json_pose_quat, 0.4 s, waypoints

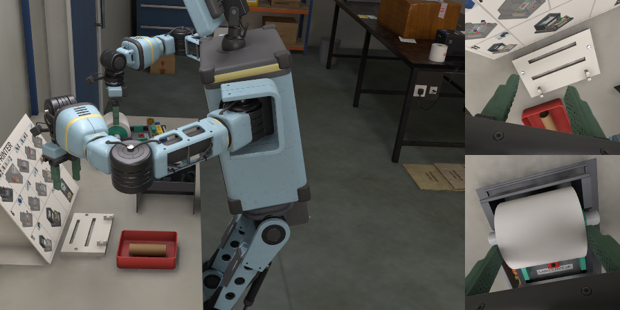R 443 -346 161, -1 0 -100, 21 -98 0, 102. L 498 216 197, 0 0 -100, -58 -82 0, 58. Base. Camera 173 1577 959, -8 -90 -44, -100 6 7
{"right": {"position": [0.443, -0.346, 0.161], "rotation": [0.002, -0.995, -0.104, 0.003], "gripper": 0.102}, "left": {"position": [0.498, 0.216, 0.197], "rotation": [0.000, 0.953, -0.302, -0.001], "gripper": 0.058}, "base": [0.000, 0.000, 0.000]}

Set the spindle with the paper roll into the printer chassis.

{"right": {"position": [0.443, -0.346, 0.158], "gripper": 0.092}, "left": {"position": [0.498, 0.217, 0.197]}}
